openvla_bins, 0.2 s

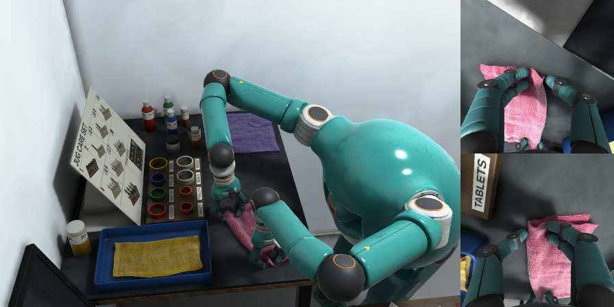R -3 185 1539, 9 76 64, 85 -40 34, 30, tips 0 -24 146, 12 23 147, -12 23 147. L 107 296 1393, 9 76 65, -85 40 -35, 27, tips 0 23 145, 12 -22 146, -12 -22 147. Base. Camera 1110, -3 -79 -61

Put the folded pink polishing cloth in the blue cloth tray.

127 127 128 128 128 128 59 128 129 128 128 127 128 128 128 128 128 127 129 128 128 128 54 128 128 129 128 128 129 128 128 128 128 128 128
